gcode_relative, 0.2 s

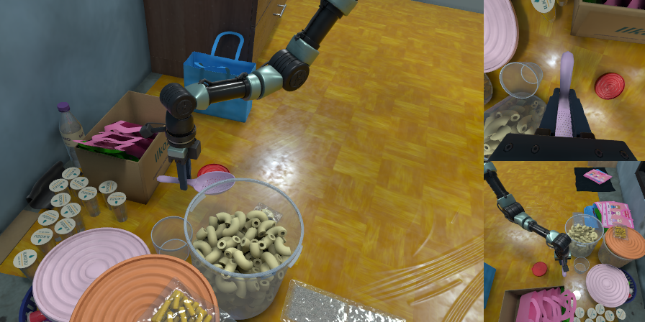R 505 61 146, -2 3 -100, -60 -80 -1, 18. Camera 656 654 800, -33 -65 -69, -91 40 7

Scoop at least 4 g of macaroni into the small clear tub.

G91 G1 X-0.7 Y4.8 Z48.1 A0.5 B1.3 C0.8 S0.0
